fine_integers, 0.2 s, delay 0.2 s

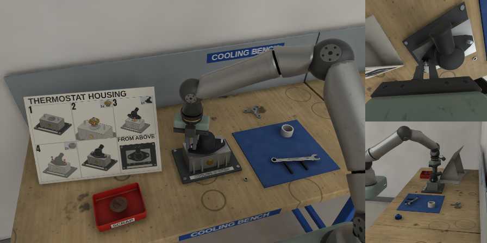R 513 276 951, 0 0 -100, -40 -91 0, 12. Camera -142 477 1657, 73 -19 -66, -26 -96 -1
51264,27554,95096,-30706,6486,84,1217

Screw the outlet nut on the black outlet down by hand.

51265,27558,94990,-25379,18398,61,13
